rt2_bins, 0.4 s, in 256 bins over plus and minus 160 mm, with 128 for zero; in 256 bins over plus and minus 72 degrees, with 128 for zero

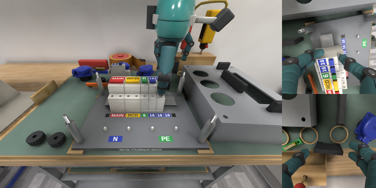R 607 -118 82, 0 0 -100, -2 100 0, 81, tips 0 -50 146, 12 48 147, -12 49 147. L 406 -50 92, 4 1 -100, -97 22 -4, 39, tips 0 29 146, 12 -18 144, -12 -37 148. Base. Head 0 37. Camera 195 0 215, 80 0 -60, 0 -100 0

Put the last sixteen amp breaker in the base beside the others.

0 128 128 128 128 128 128 90 128 128 128 128 128 128 128 128 128 139 138 151 128 129 143 143 128 129 129 128 124 129 128 132 128 128 128 128 128 128
